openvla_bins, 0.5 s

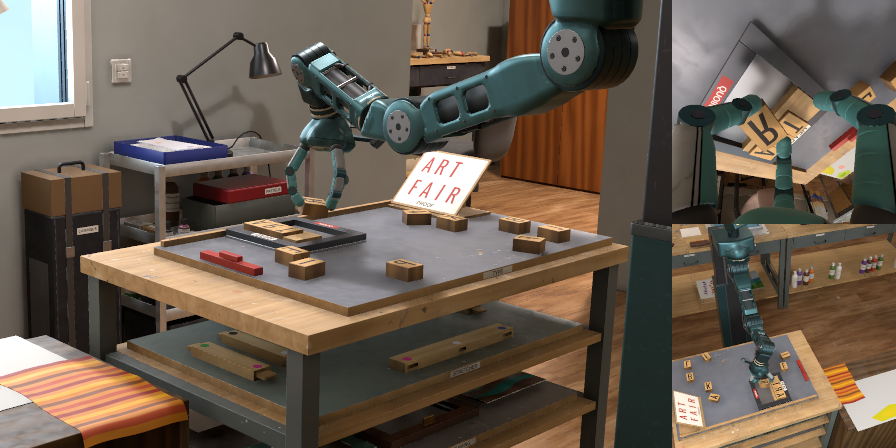R -28 -43 2013, -12 99 -4, -54 -10 -83, 59, tips 0 -35 152, 37 21 152, -31 18 153. Base. Camera 1347, 3 -98 -22

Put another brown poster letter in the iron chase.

150 138 125 123 80 76 77 128 128 128 128 128 128 128 128 128 128 128 128
